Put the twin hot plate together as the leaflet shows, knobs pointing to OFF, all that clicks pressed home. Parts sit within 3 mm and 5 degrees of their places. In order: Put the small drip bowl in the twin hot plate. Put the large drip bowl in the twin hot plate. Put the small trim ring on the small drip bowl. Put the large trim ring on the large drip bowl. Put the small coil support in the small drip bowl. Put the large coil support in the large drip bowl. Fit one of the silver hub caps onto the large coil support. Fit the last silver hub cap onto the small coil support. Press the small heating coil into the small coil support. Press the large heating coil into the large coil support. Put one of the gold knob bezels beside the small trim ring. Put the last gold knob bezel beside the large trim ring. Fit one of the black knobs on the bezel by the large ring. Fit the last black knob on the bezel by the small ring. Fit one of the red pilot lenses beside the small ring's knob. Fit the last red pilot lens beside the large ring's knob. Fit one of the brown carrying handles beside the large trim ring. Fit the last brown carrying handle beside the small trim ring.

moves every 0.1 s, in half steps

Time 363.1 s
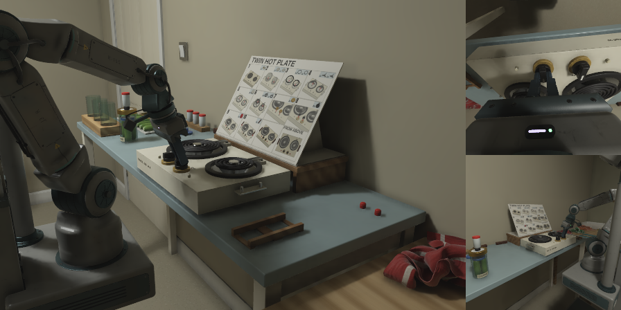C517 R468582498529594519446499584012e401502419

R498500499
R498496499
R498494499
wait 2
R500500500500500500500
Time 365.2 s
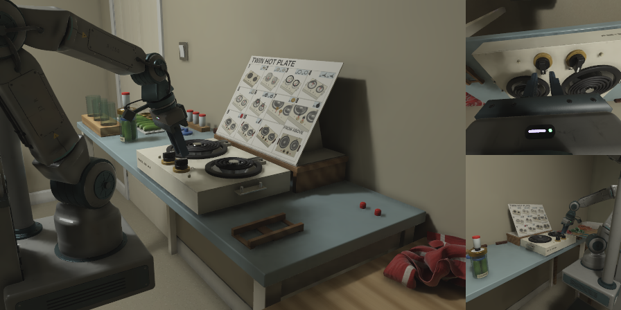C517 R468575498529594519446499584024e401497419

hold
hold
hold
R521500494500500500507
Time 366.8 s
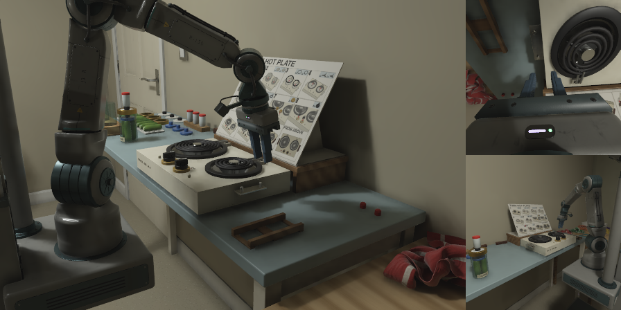C517 R522575484517598511446500584031e430488477

R595504475496500507500e599546602
R605502472496500509500e617558571
R614502472494500508500e625562539
R620504470494500508500
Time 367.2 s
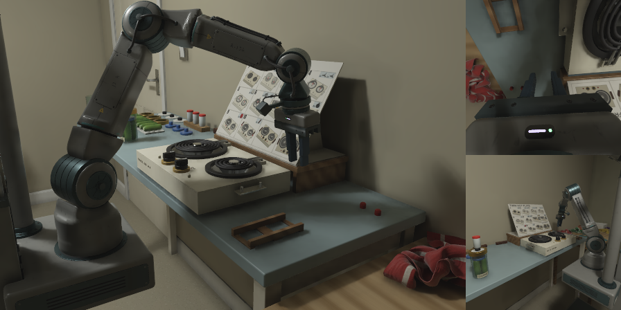C517 R544575478511599507446500584031e454499494

R619502467494500508500
R621504468495500506500
R621510468495500506500
R615528470495500506500
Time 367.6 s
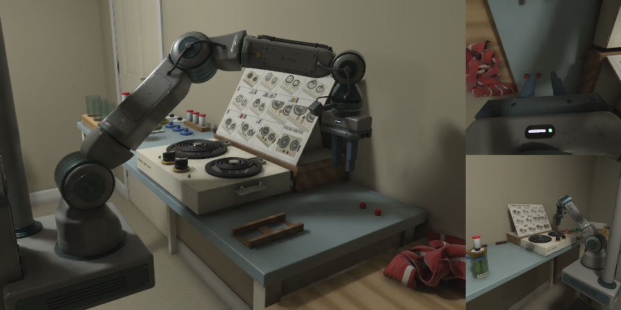C517 R570576471504600503445500584031e482517490

R604548473496500505500
R577566480496502503500
R548574488499502502500
R524562496
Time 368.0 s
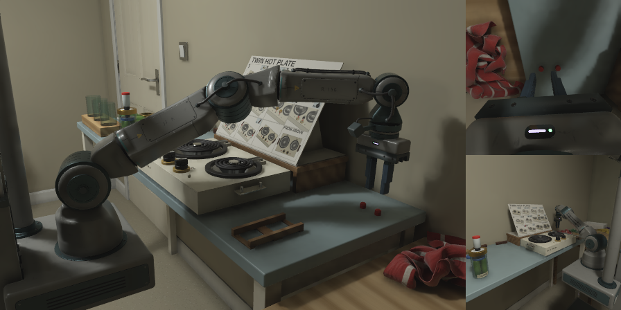C517 R586590467500600501446499584031e500538479

R512544499498500499500
R502522501
hold
R500498500
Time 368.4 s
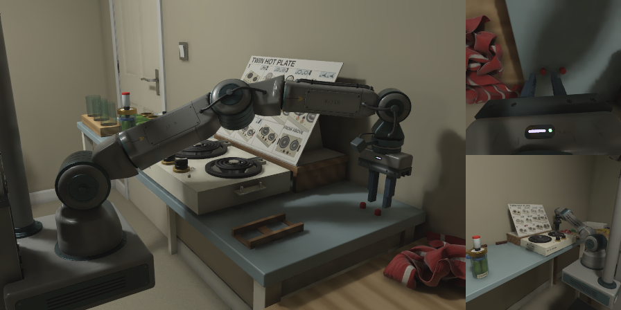C517 R588596466500600500446500584031e501540480

hold
hold
hold
R500510500e501506507
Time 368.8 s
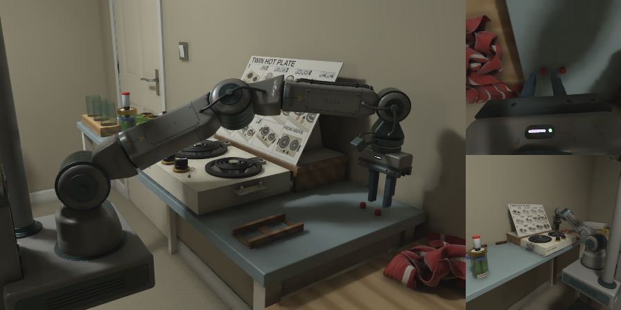C517 R588596466500600500446500584031e501540480

R501522498e502510510
R501526498
R499522497
R498516499
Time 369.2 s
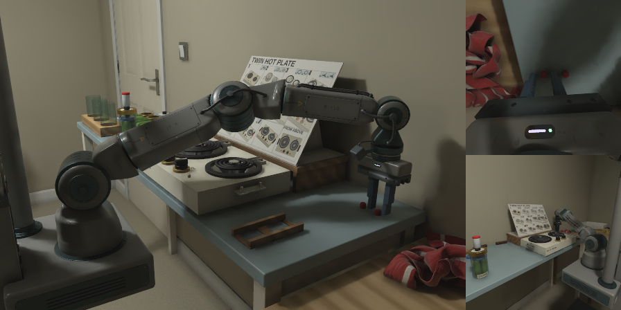C517 R588601466500600500446500584031e501542481

R500512500
R500506500
hold
hold
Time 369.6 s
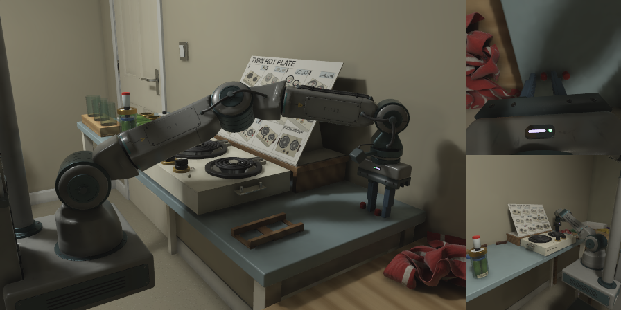C517 R588602466500600500446500584031e501542482

R500500500500500500469
R500500500
hold
hold
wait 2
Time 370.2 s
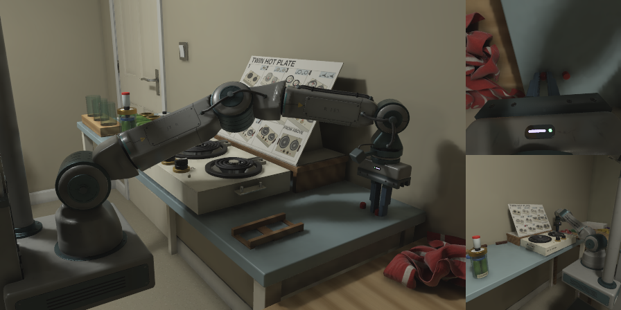C517 R588602466500600500446500584014e501542482

R500486500
R499470502
R493450501
R484436501
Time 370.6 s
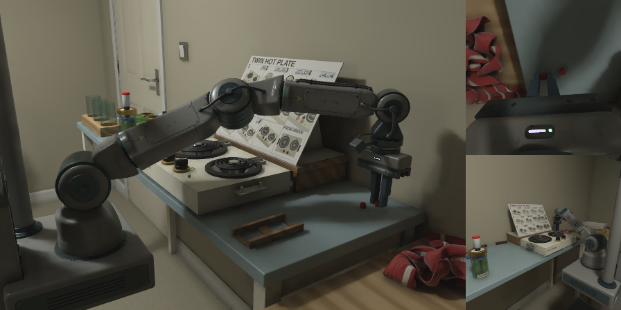C517 R587595466500600500446500584014e501540481

R458424504
R429424508
R401442511e412402557
R385464512e398404557
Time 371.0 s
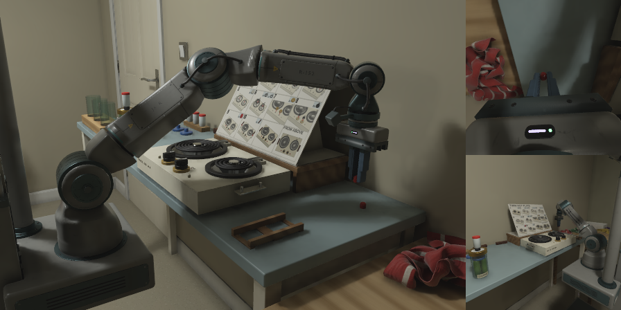C517 R571581468501600500446500584014e488523488

R378484513e391410545
R375492514e390418528
R375498514e389426517
R375500514e387432503
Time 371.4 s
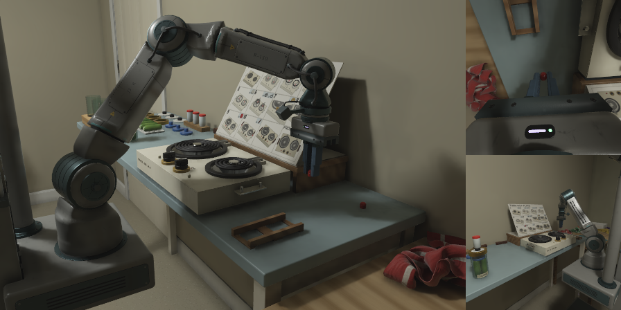C517 R544580472501600500446500584014e464505495

R375500514e386436486
R376498517e385440470
R384498519
R394498517
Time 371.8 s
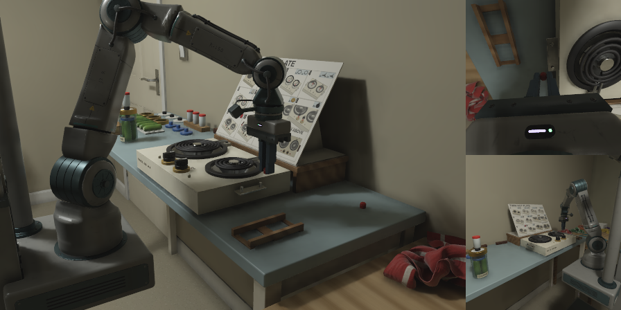C517 R519580476500600500446500584014e440492489

R405498516e412460394
R415500514e434468349
R422502513e458482328
R417500515500498500500e465500336
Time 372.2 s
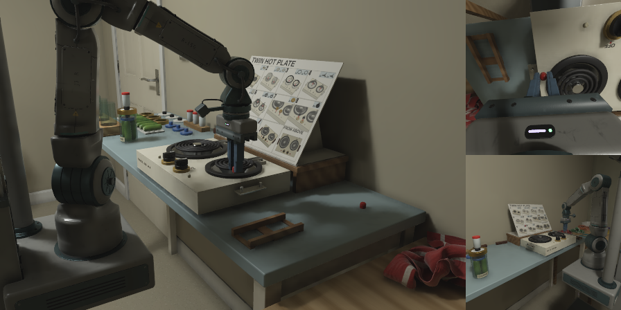C517 R501580479500600500446500584014e425486460

R399498519e458512359
R392498520
R399502520
R419506516
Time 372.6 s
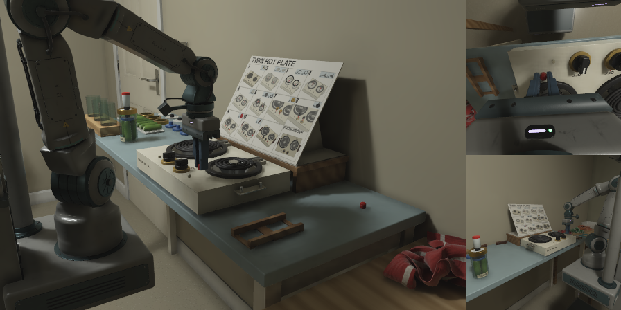C517 R479580483501600500445500584014e415489435

R443510512
R468510506
R487506503
hold
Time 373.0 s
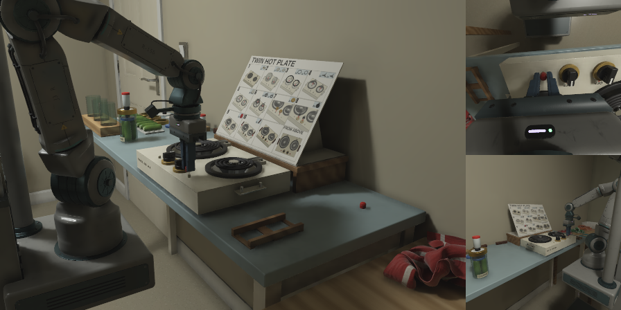C517 R473582485500600500445500584014e413490430

hold
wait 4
R501504503
R501508503
R502508501
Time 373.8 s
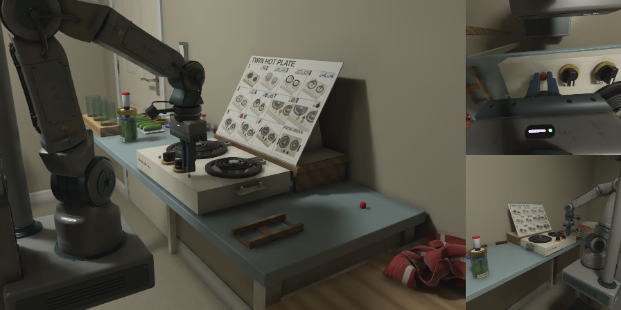C517 R474583485500600500445500584014e413490431

R500508500
R500512500
R500516500
hold
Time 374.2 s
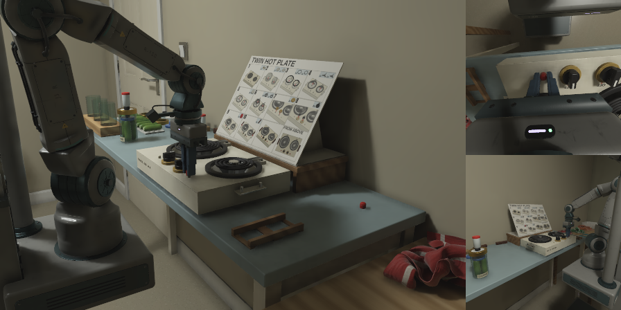C517 R474585485500600500445500584014e414490433

hold
R500500500
hold
R500502500
R500506500
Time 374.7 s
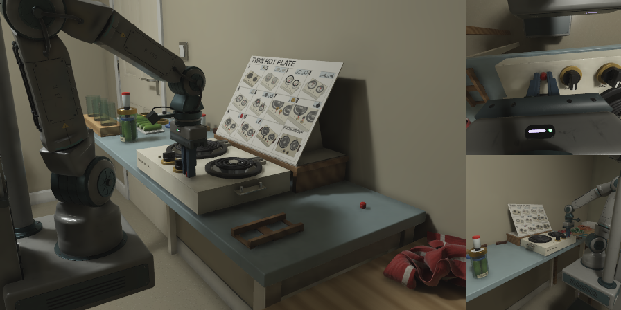C517 R474586485500600500445500584014e414489433

R500512500
R500516500
R500522500
hold
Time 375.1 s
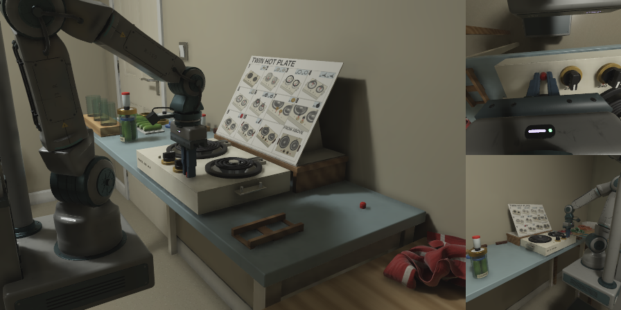C517 R474586485500600500446500584014e414489433

hold
R500510500
R500500500
R500498500
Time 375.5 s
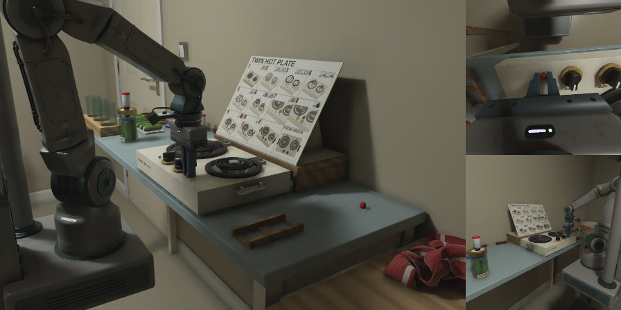C517 R474586485500600500445500584014e414490433

R500496500
hold
hold
R500500500
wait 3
R500500500500500500512
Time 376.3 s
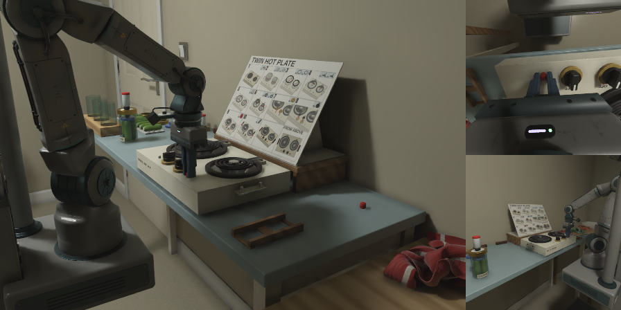C517 R474586485500600500445500584015e414489433

hold
hold
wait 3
R500482500500500500504
R505466498
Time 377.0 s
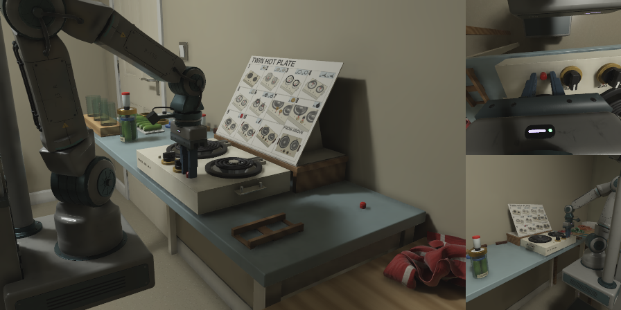C517 R474585485500600500445500584030e413490433

R529468487
R561480476
R590492466
R607496459
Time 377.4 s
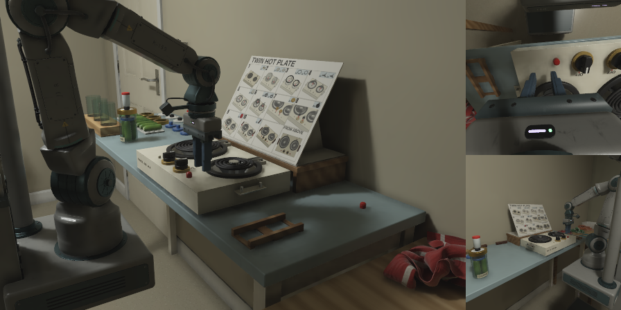C517 R485580480500600501445499584030e416488438

R603500462e546484596
R595500466e546490620
R590498471e548498657
R597498479e566516673
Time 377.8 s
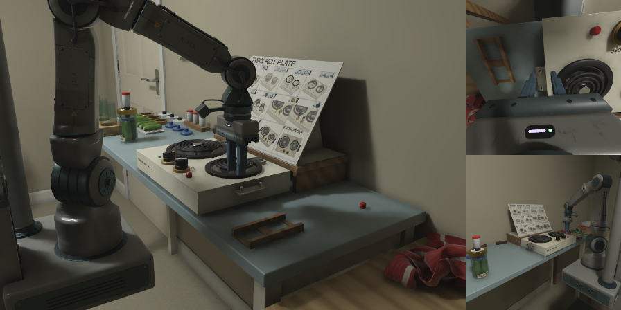C517 R506580472499600500445499584030e426486464

R604502484
R614504487
R622502493500500500500
R628502503
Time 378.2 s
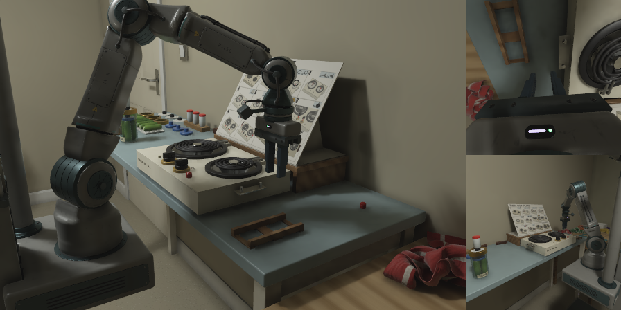C517 R530579470500600500445500584030e448495489

R629502510
R628502516
R628504521e609580509
R627512522501502498500e607590499
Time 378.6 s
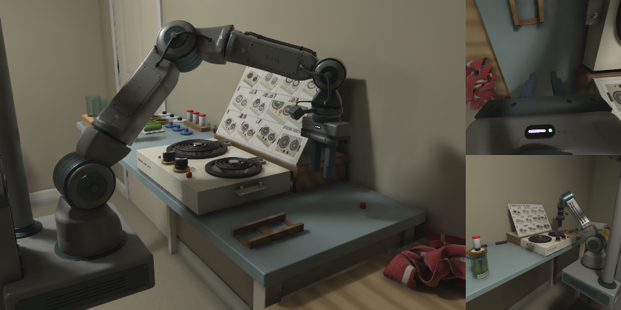C517 R557580472499600500445500584030e473511493

R624524523
R604542520
R577560516
R546560511
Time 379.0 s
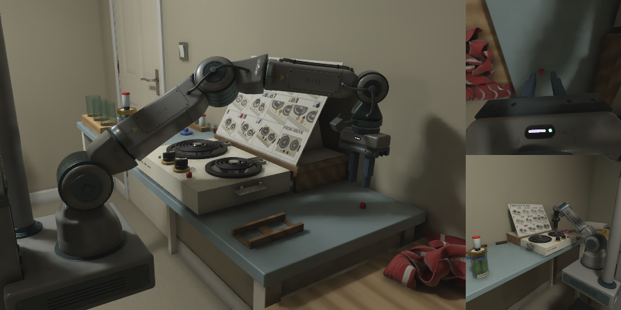C517 R579589475499600500446499584030e493530488

R519548507
R505526503
hold
hold
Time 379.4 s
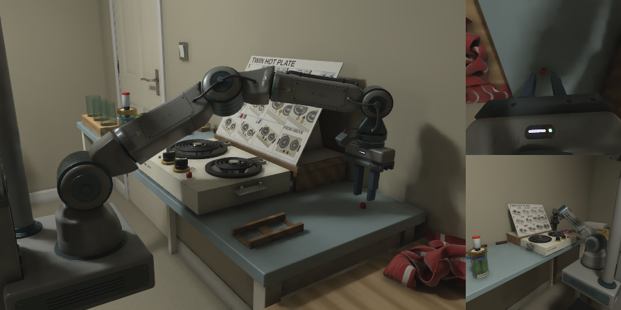C517 R582596476500600500446500584030e495534488

hold
R499500502
hold
hold
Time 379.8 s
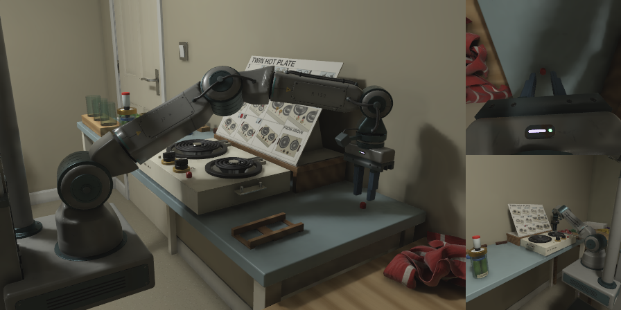C517 R582596476500600500446500584030e495534489

R498510499
R498522499
R498526499
R500522500
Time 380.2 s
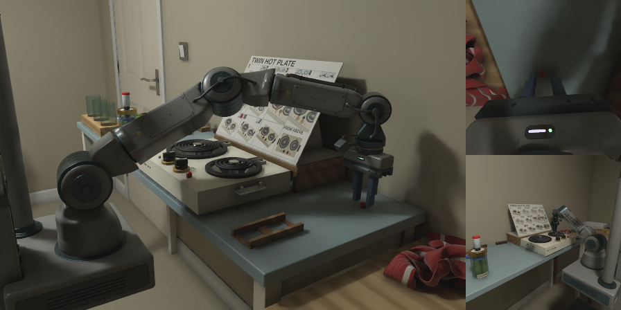C517 R582600476500600500446500584030e495535489

R500514500
R500510500
hold
hold
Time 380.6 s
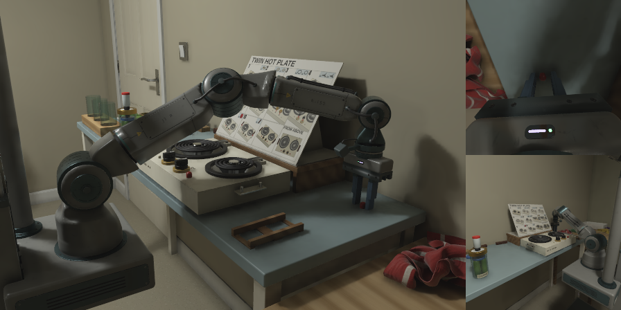C517 R582602476500600500446500584030e495535490

hold
R500500500500500500470
hold
hold
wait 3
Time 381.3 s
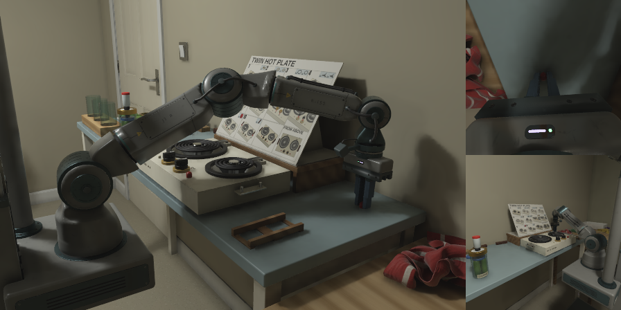C517 R582602476500600500446500584014e495535490

R501486498
R501470498
R498446499
R490428502e487480498
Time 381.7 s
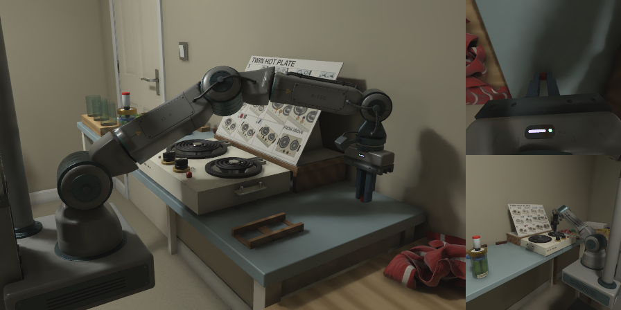C517 R582596476500600500446500584014e495533488

R473408505
R452398507
R418414509
R391444513
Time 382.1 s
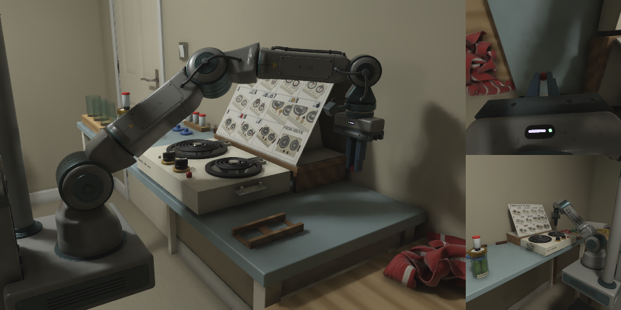C517 R572577477500600500446500584014e484521491

R375472519e382408536
R370490523e378418527
R370500529e377426511
R371500535
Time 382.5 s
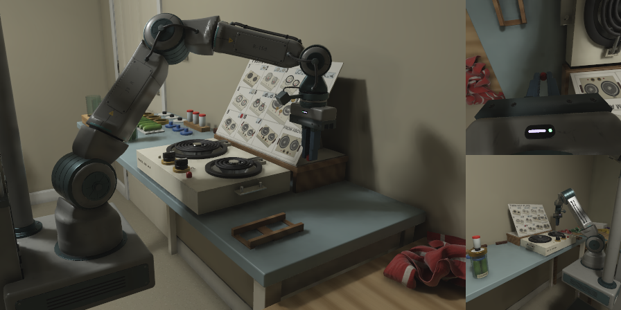C517 R545573483501600501446500584014e459502496

R373500540
R375500546
R375500550
R377498551497500501500
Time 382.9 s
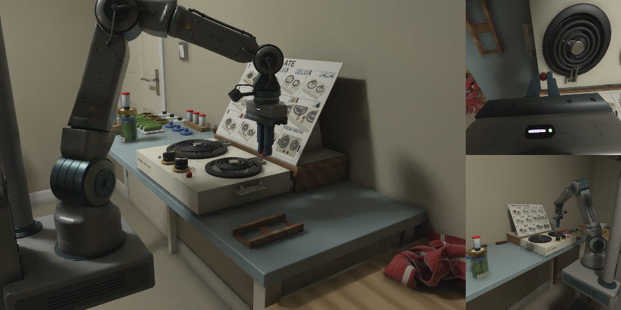C517 R518573492500600501446500584014e434490486

R379498552
R380500554500498500500
R380500554
R380500554
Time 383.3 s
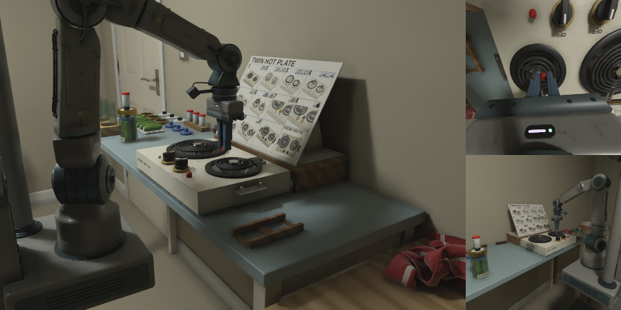C517 R493574504500600500445500584014e425486456

R380498554
R380500555
R378502554
R381508553e501504489
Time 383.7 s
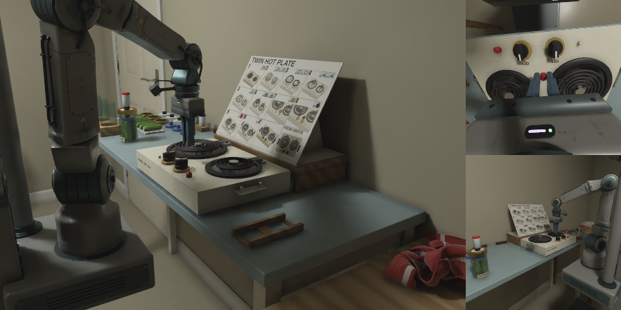C517 R467574516501600500445500584014e424487445

R394518548e502500505
R411528541e499496520
R441534529
R471534515
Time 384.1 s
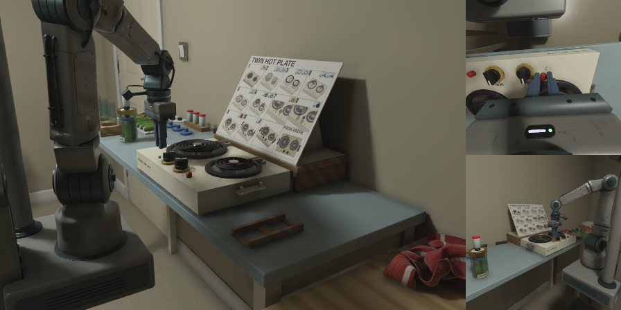C517 R448579524500600500445500584014e424486447

R490520506
hold
R500500500
hold
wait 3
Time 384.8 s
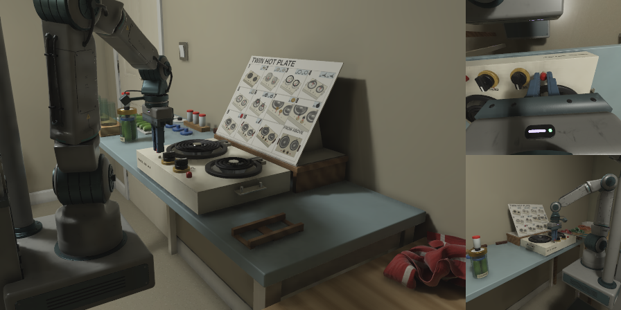C517 R447582525500600500445500584014e424486449

R500504500
R502510501
R502510501
R500508500
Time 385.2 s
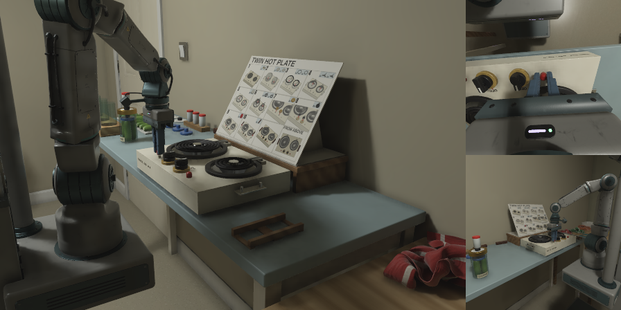C517 R447583525500600500445500584014e423486450

R500512500
R500516500
hold
hold
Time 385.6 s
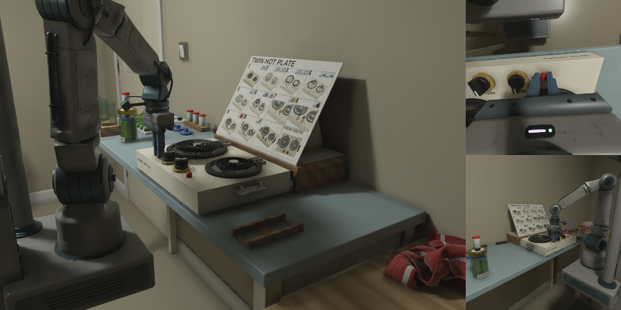C517 R447586525500600500445500584014e423486451

R500500500
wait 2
R500506500
R500512500
R500518500
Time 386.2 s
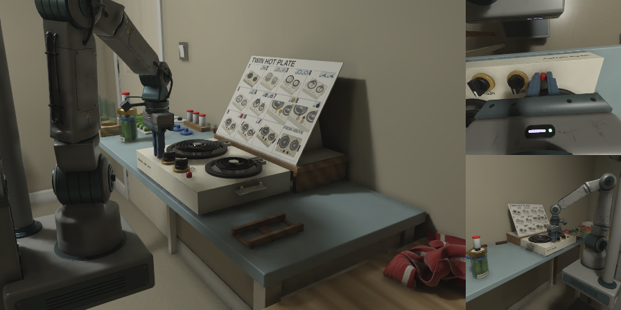C517 R447586525500600500445500584014e423486452

R501522498
hold
hold
R501510498
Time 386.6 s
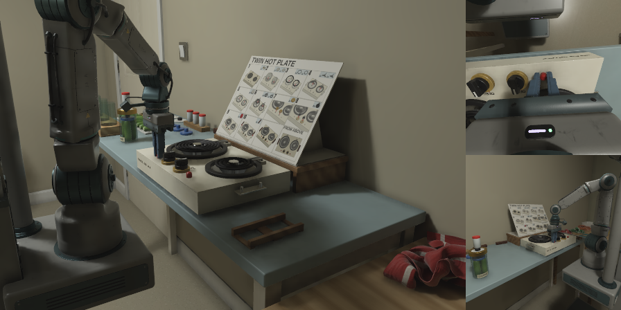C517 R447586525500600501445499584014e423486452

R501502498
R501498498
R501496498
hold
hold
R500500500500500500500
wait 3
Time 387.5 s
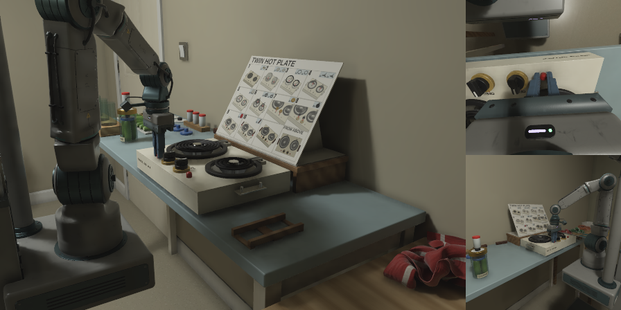C517 R447586525499600500445499584014e423486452

R500500500500500500512
hold
hold
hold
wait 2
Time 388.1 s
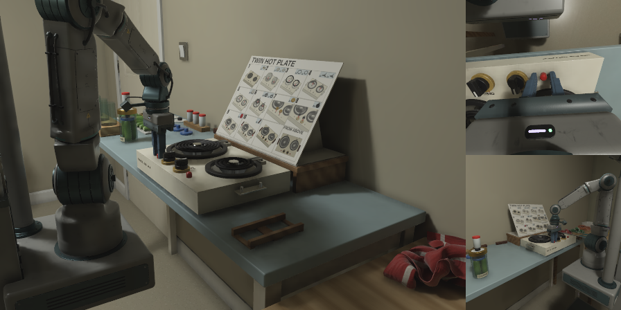C517 R447586525499600500445499584026e423486452

R501482498498500499500
R501464498
R500460500
R500468500
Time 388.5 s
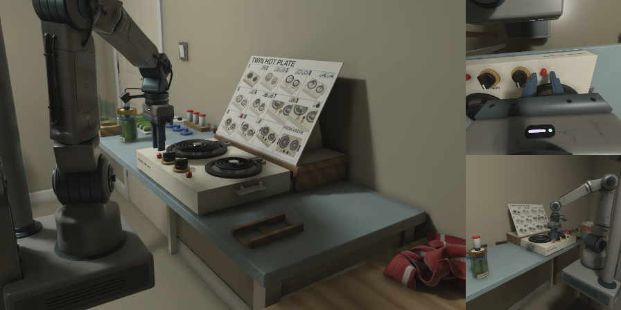C517 R447579525500600500445500584026e423486449

R500482500
hold
hold
hold
B505500502
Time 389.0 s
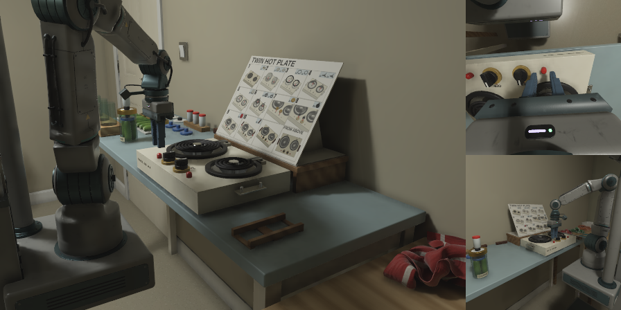C517 R447578525500600500445500584026e423486448

B517500507
B533500514
B543501518
B543501518
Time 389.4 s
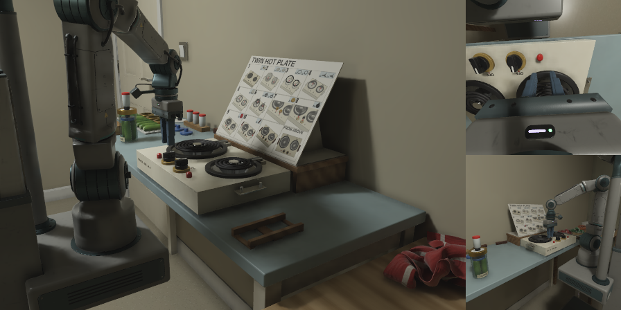C517 R455578533500600500443500582026e433486454

B533500514
B516500505
hold
hold
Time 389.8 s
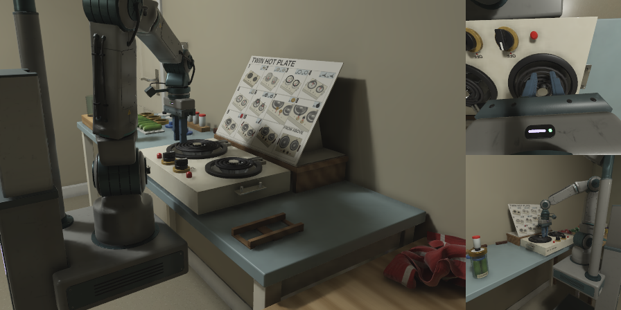C517 R461578539500600500441500580026e441486460

hold
hold
hold
R502492517499492502540
